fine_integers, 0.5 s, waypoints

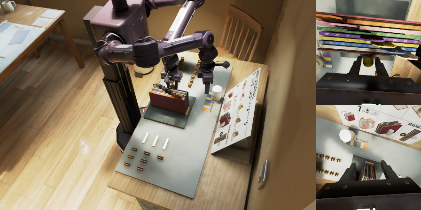R 517 -99 242, 0 0 -100, 38 -93 0, 70. L 320 -68 141, 0 0 -100, -100 0 0, 37. Base. Camera 689 -930 1185, -30 54 -79, 92 37 -10
51709,-9927,24228,-30806,-6029,0,6953,32043,-6808,14053,22194,-22201,-10,3678,0,0,0

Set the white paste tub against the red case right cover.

51857,-9640,23839,-30868,-5625,19,7753,32035,-6783,14479,22195,-22202,-24,5084,-3,-5,1
